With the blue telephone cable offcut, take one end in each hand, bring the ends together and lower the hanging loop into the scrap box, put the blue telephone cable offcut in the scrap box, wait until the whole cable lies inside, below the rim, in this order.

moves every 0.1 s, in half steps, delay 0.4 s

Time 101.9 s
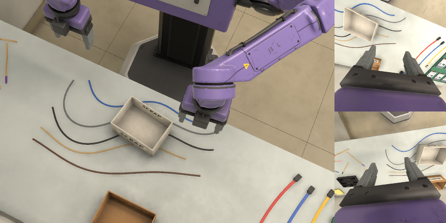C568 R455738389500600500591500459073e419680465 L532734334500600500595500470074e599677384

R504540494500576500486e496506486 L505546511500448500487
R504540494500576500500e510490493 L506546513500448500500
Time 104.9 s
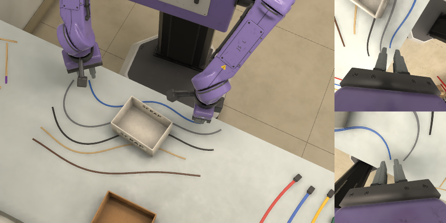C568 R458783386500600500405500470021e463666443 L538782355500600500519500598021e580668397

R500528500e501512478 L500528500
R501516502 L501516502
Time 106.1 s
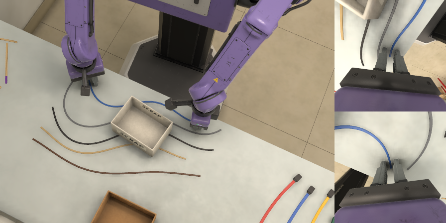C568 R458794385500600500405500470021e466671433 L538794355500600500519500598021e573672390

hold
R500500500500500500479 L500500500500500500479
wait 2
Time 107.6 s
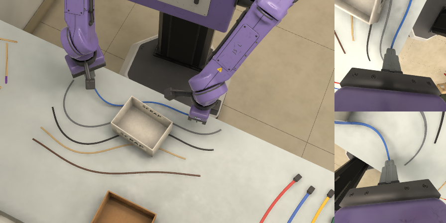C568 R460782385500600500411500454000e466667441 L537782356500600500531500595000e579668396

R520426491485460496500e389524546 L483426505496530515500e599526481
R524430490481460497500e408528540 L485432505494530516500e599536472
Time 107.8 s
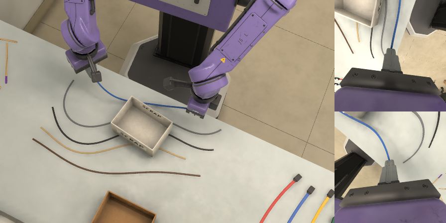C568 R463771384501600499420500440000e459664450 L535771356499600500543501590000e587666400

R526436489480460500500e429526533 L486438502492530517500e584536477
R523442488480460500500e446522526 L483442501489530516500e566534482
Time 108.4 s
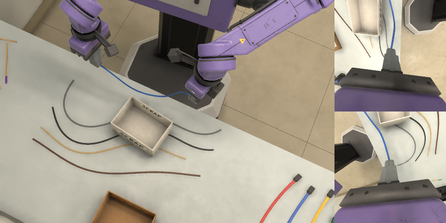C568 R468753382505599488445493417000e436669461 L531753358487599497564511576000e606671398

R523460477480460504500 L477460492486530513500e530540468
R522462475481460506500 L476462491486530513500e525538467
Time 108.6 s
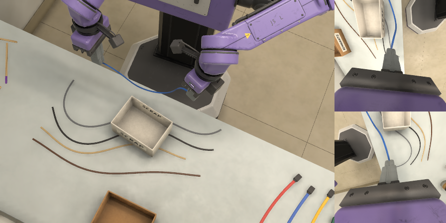C568 R470747380507598481458486410000e431671463 L529747358481598494572518567000e613675396

R521464473479460507500e476516491 L476466491486530513500e521538467
R521468473479462507500e469522483 L476468489484530513500e518538466
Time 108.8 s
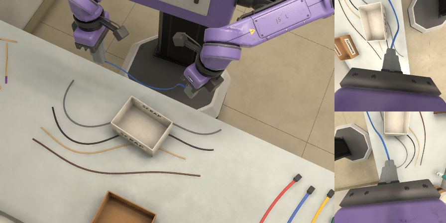C568 R472744379508597478466482408000e431671464 L527744357477597493576523561000e615677395

R520472472479462507500e462530477 L475472487484528513500e514538466
R520474472478462510500e465530474 L475474487483528512500e510536467
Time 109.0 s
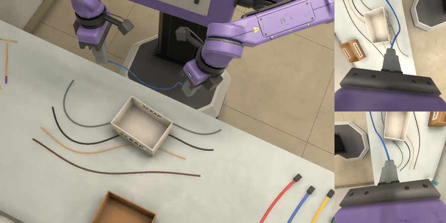C568 R474741377510596473478476406000e429672464 L525741357473596491580528553000e618681392

R520476470478462510500e474524476 L475476487483528512500e507530475
R521478469479464511500e485516480 L475478487481530511500e505522482
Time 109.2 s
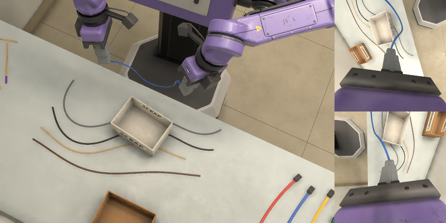C568 R476737374511594467493468406000e426675463 L523737356467594489584535542000e621685387

R521480469479464511500 L474480485481530512500
R521484469477464512500 L476484484481528511500
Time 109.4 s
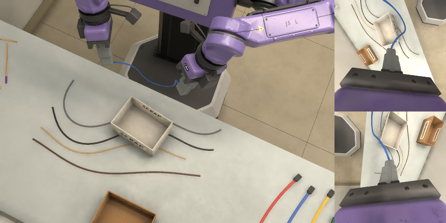C568 R477735372513592464502463407000e424676462 L521735355463592488585539535000e621687386

R521486467477464512500 L475486482481528511500
R520488465478464514500 L473488483479528511500
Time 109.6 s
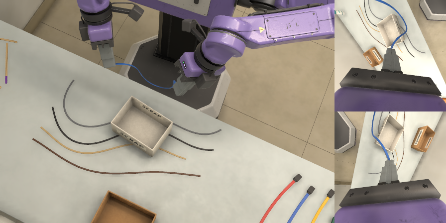C568 R479733369514590459514457411000e422678459 L519733353459590486587543525000e622690383

R522488464479464516500 L473488483479528511500
R522490464477466517500 L473490483478526510500
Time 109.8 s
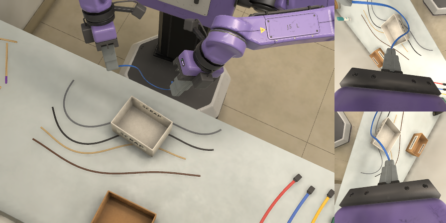C568 R481731366515588455525453415000e421679458 L517731352455588485587547515000e622691382

R522492464477466517500e493512475 L474492481478526510500
R520494465477466517500 L472494481478526510500
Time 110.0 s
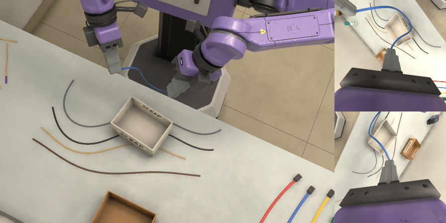C568 R483730363517585450538448424000e421680455 L514730350450585483586551502000e622693380

R519496463477466517500 L472496480478528510500
R521498463477466517500 L472496480475526508500
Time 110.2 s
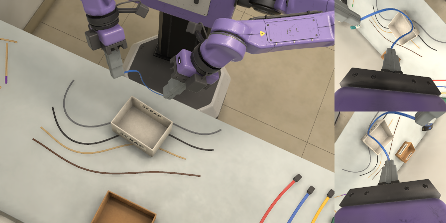C568 R484729360518583448547446430000e421680454 L512729349447583483585553494000e622694380

R521498463477468517500 L473496479475526508500
R522498464477472518500 L474498481476522506500
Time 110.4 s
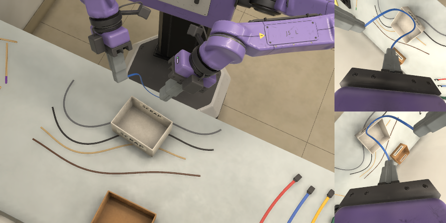C568 R486728357519580444556444439000e421681452 L510728348443580481582554483000e622694379

R519498468480476520500 L475498482478520505500
R515498474486480517500 L479500487481514502500
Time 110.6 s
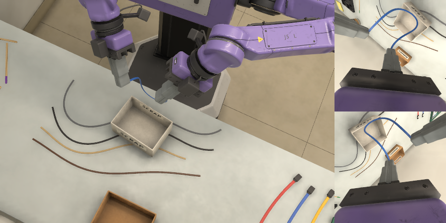C568 R488728354521577440565443450000e420682450 L507728346440577481579555473000e621696377

R511498480489486516500 L487500490486510502500
R506500489 L493500494491506500500
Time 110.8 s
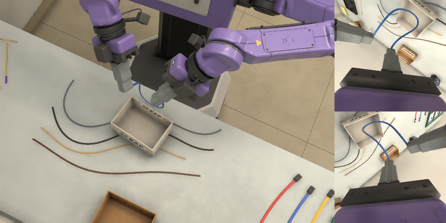C568 R490728350523574437574444463000e420683446 L504728344436574480574554461000e620697375

Re499506494
hold
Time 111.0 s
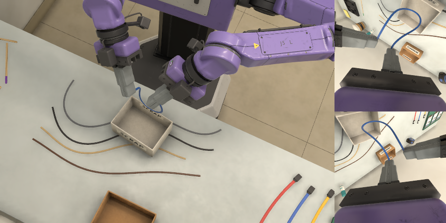C568 R492728347523572434580447470000e422683444 L502728342434572479572552454000e619698374

hold
hold
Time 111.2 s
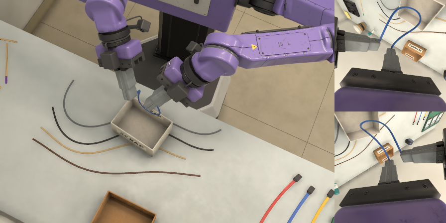C568 R492728346523571434582449474000e422683443 L501728342433571478571551451000e619698374

hold
R500500500500498500500
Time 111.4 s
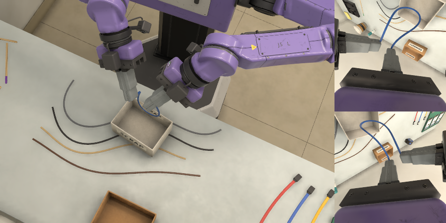C568 R493728346522571433583450474000e422683443 L501728341433571478570550450000e619698374

hold
hold
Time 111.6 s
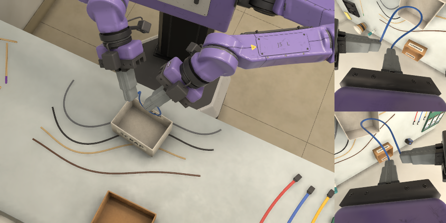C568 R492728346522571433583450474000e422684443 L501728341434571478570550450000e619698374

hold
hold
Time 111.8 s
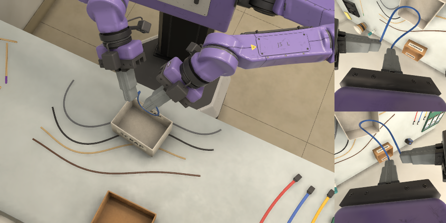C568 R493728346522571433583450474000e422684443 L501728341433571478570550450000e619698374

hold
hold
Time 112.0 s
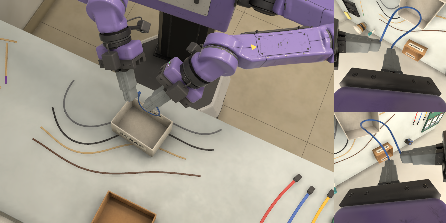C568 R493728346523571433583450475000e422684443 L501728341433571478570550450000e619698374

hold
R500512500 L500512500
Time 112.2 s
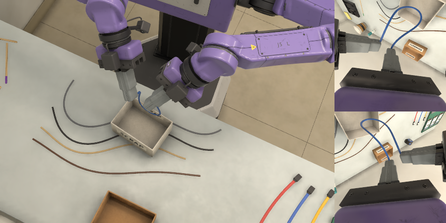C568 R492728346523571433583450475000e422684443 L501728341434571478571550450000e619698374

R500526500500502500500 L500526500
R500548500 L500548500
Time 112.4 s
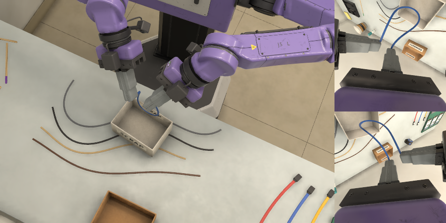C568 R493728346523571433583450475000e422684443 L501728341433571478571550450000e619698374

R501560502 L500562500500502500500
R502570504 L501570502
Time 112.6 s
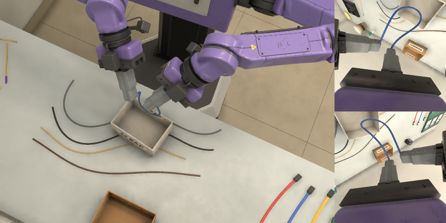C568 R492728346523571433583450475000e422684443 L501728341433571478570550450000e619698374

R502572506e500508485 L502572504
R504572509e501508482 L504572509
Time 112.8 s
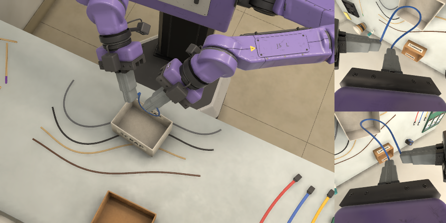C568 R492732346522571433583450474000e422684442 L501732341434571478571550450000e619699374

R505570511e501508482 L505572511e509524492
R503570507e502510480 L504570509
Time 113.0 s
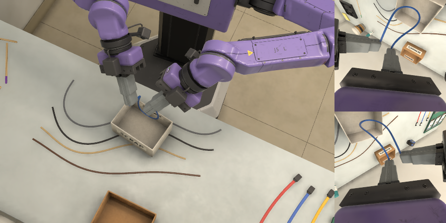C568 R493738346522571433583450474000e422684441 L501738341433571478570550449000e619700373

R497570499499500503500e500514476 L500566500498502501500
R487566486498498505500 L493562483496502500500
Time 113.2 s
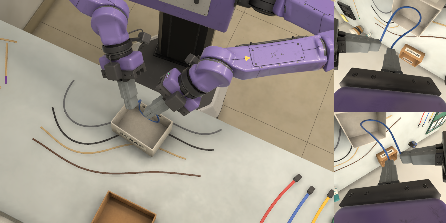C568 R493742346522571433583450474000e422685441 L501742342433571478570550449000e620701373

R478562475497496508500 L486558469496504500500
R474558465497494508500 L483548461493506499500
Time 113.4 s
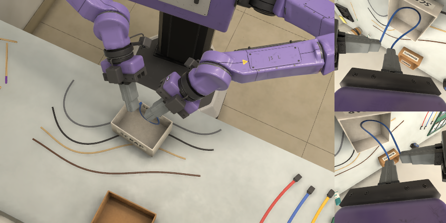C568 R493750347522571433583450474000e422686438 L502750343433571478570550449000e620704371

R475558467497494508500 L485538461491508500500
R490556478504500509500 L505522467489508500500
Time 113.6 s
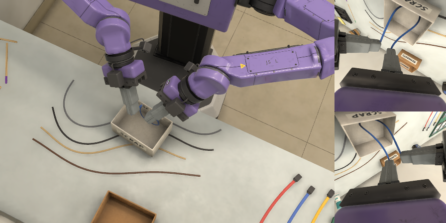C568 R493755347522571433583450474000e422687437 L502755343433571478570550448000e620705371

R509552492509506511500 L531508476490508502500
R528542499516512513500 L554496479492508501500
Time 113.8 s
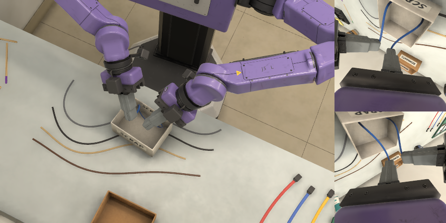C568 R490762344521571433585453477000e422690433 L500761339433571478569549446000e618707368

R538534501521514513500 L567494480493508503500
R539530500525514513500 L568492481494506502500e562542532
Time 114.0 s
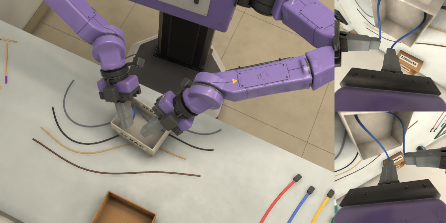C568 R489767341520571433586455478000e422692430 L499764336432570478567547443000e617708367

R539532499527514512500 L565490483494506502500
R536542498529512511500 L553486492492506501500
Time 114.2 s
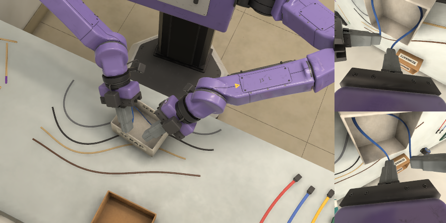C568 R490770341517574435587458474000e424692428 L502763334432569477566546441000e618709367

R532550493531510511500e555530446 L541480500492506501500
R525556492530508509500e544542446 L529476507492504501500
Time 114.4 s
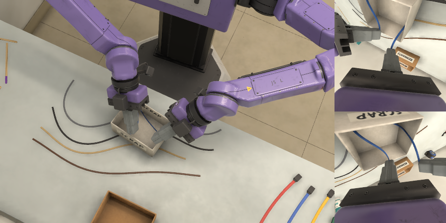C568 R493773341511579439587463468000e430690424 L508763332430568477564545438000e623712370

R518556490527506506500 L520474511494504501500
R509548492521502504500 L511476510494502501500
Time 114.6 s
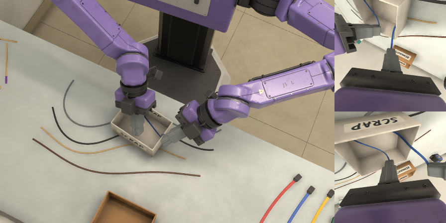C568 R497776340506584446587469461000e437690420 L514762331430567477563544436000e629716373

R504536494516500502500 L507478510
R501520497509500500500
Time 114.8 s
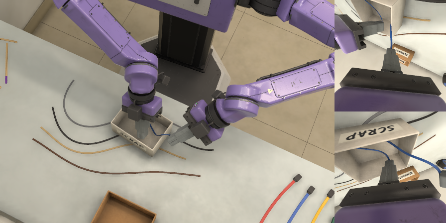C568 R499781340501589454587476456000e442691416 L517760331429566477561543434000e633718376

R499510498
hold
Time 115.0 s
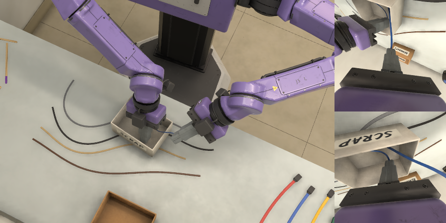C568 R501786339499592461586481453000e445695411 L519758332428565476561542432000e635719378

hold
hold
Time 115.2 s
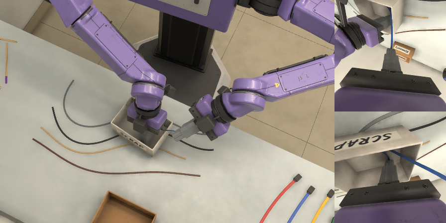C568 R501789338499594466586484452000e447699409 L519756333428565475561541432000e636719379

R500500500500500500520
hold
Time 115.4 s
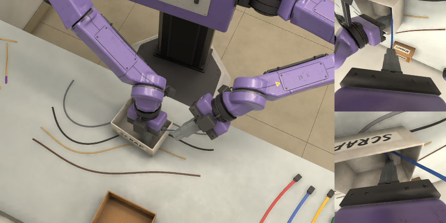C568 R501789338499594467586484452000e447700408 L519756333428565475561541432000e636719379

hold
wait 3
R501496502
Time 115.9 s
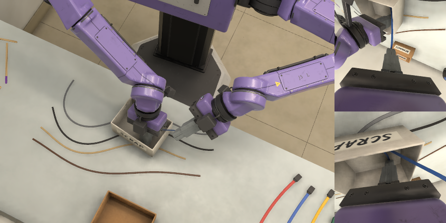C568 R501789338498594467586484452000e447700408 L519756333428565475561541432000e636719379

R502480506
R502456510
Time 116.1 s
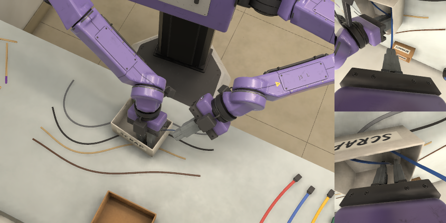C568 R501789338498594467586484452020e447700408 L519756333428565475561541432000e636719379

R503426516e487466525
R501404522e480458535
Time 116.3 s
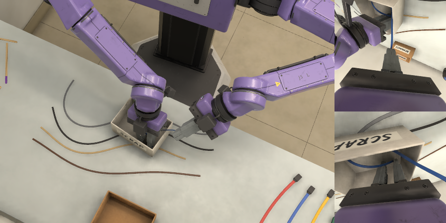C568 R501789338498594467586484452020e447700408 L519756333428565475561541432000e636719379

R485396531499500498500e466456547
R466402537499498498500e451458558
